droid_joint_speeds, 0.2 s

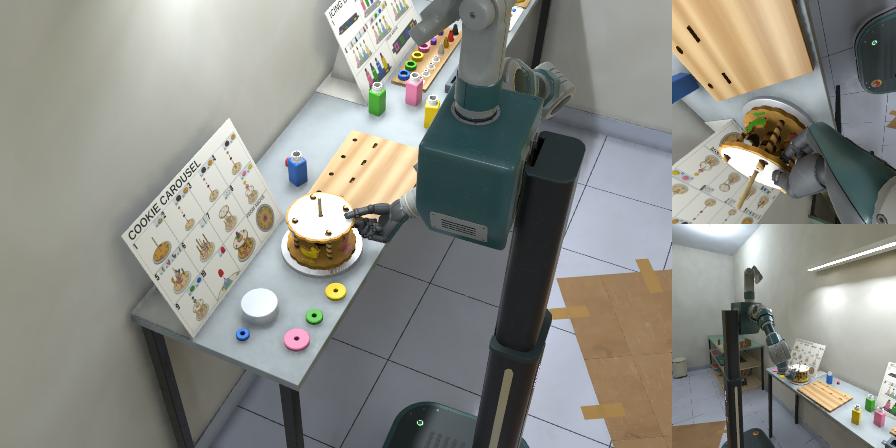R joints -23 57 -41 113 -63 -19 -81, 353 -171 102, 88 46 8, 7 5 -100, 1, tips 16 34 124, 17 55 126, 7 45 63, -10 43 56, -22 42 51. Torso joints 868. Base. Camera -202 1114 1530, 29 -63 -72, -92 -40 -2

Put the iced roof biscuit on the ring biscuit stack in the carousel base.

[0.00, 0.00, 0.00, 0.00, 0.00, 0.00, 0.00, 0.98, 0.001, -0.011, 0.002, -0.001, 0.009, 0.000, 0.000, 0.000, 0.000, 0.000, 0.000, 0.000, 0.000, 0.000, 0.000, 0.000, 0.000, 0.000, 0.00]
